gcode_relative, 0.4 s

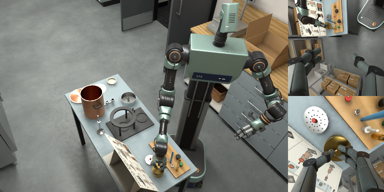R 485 -253 855, 1 0 -100, 0 100 0, 6, tips 0 -11 145, 12 12 146, -12 12 146. L 416 190 1208, 21 -53 -82, -43 70 -57, 76, tips 0 47 146, 12 -46 147, -12 -46 147. Base. Camera 1273 -296 2363, -68 -6 -73, -13 99 3

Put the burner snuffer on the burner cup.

T1 G91 G1 X0.0 Y0.0 Z0.0 A0.0 B0.0 C0.0 S27.6
T1 M100 (thumb) 0.0 -18.1 2.1
T1 M100 (index) 0.0 16.9 2.5
T1 M100 (middle) 0.0 16.6 2.4
T2 G91 G1 X0.0 Y0.0 Z0.0 A0.0 B0.0 C0.0 S76.7
